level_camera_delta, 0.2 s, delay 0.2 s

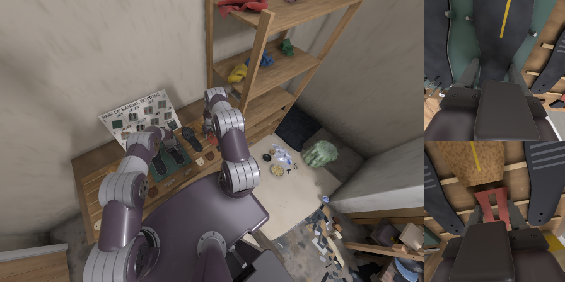R -12 872 564, 0 100 0, 83 0 56, 56. L -240 863 417, 0 100 1, 82 -1 57, 68. Base. Camera 905, 1 86 51, 100 -1 0

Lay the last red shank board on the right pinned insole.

R462473477500500500490 L458478470 B500500500
